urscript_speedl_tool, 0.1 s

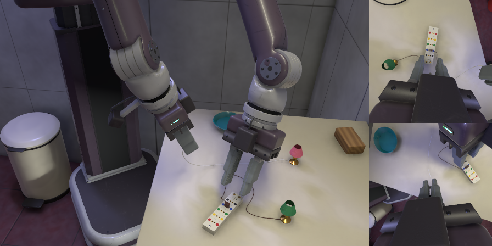R 10 467 543, 39 91 13, 37 -2 -93, 9. L 101 503 473, -27 91 -33, -77 0 63, 31. Camera 551, 0 61 79, 100 -1 0

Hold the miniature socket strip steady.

speedl(in_tool([0.000, 0.000, 0.000, 0.00, 0.00, 0.00]), a=5) # right
rq_move(255) # right
speedl(in_tool([-0.031, -0.008, 0.051, 0.00, 0.00, 0.00]), a=5) # left
rq_move(172) # left
